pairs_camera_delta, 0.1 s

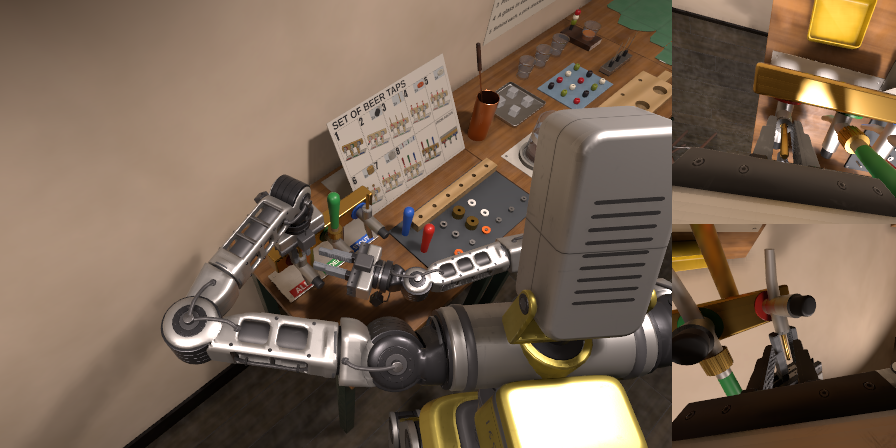R -31 76 1003, -95 -24 19, -31 79 -53, 26. L -79 65 1014, 2 57 82, 77 -54 35, 22. Base. Camera 1052, -3 -57 -82

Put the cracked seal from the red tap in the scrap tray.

R: position x=+0 y=+0 z=+0 | L: position x=+0 y=-5 z=-8 rotation rx=+0.1 ry=+0.0 rz=+0.0 grip=-21
